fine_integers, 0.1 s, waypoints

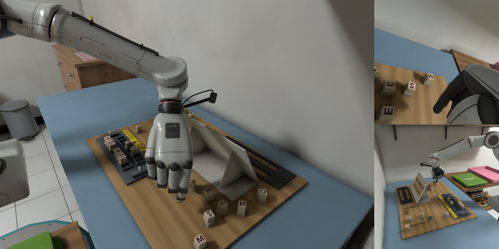R 532 -444 77, -1 2 -100, -53 -85 -1, 26, tips 21 33 177, 21 100 178, 9 62 105, -14 57 94, -30 55 85. Base. Camera 295 -806 511, 51 71 -49, 81 -58 0
53226,-44395,7692,-30059,8636,285,2625,2099,3333,17656,2146,10002,17827,914,6173,10543,-1392,5731,9399,-3001,5548,8463,0,0,0

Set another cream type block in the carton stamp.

55740,-52881,7365,-31237,3305,-40,2619,2117,3270,17653,2107,9880,17819,905,6210,10522,-1397,5734,9400,-3045,5529,8497,-6,31,1
